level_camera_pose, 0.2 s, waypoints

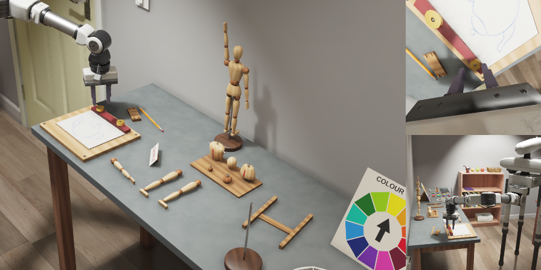R -296 984 1714, -1 100 2, -96 0 -29, 38. Base. Camera 1056, 3 54 84, 100 -6 0
R426746679499600502404500471038 B500500500

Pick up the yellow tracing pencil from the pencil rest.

R429744679498600503421501438038
